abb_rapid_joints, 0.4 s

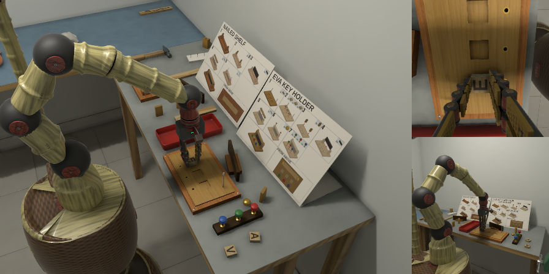R joints 8 -25 53 99 0 53 -99, 435 -56 53, 1 0 -100, -100 -1 -1, 31. Torso joints 104. Base. Camera 70 -986 1073, 30 67 -68, 91 -42 0
MoveAbsJ [8.2,-24.7,53.0,98.6,0.3,52.7,-98.8], vmax, fine, tool0;
g_MoveTo 30.8;
Set_torso [104.4];
Set_base [0.0,0.0,0.0];

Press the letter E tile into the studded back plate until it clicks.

MoveAbsJ [8.1,-24.2,53.7,98.8,0.3,51.3,-98.7], vmax, fine, tool0;
g_MoveTo 0.0;
